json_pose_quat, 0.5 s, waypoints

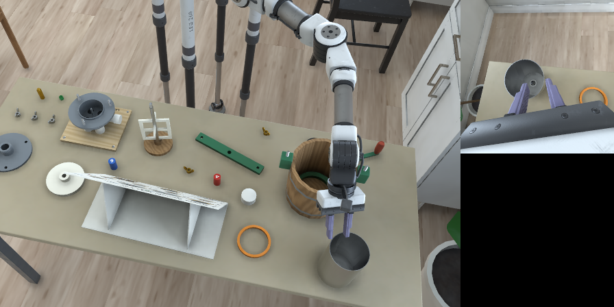R 1017 -181 216, 50 -21 -84, -39 -92 0, 34. Base. Camera 1238 -692 1278, -45 31 -84, 51 86 4
{"arm": {"position": [1.017, -0.181, 0.216], "rotation": [0.055, 0.940, -0.189, 0.279], "gripper": 0.034}, "base": [0.000, 0.000, 0.000]}

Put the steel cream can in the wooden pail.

{"arm": {"position": [1.017, -0.181, 0.215]}, "base": [0.000, -0.039, 0.000]}
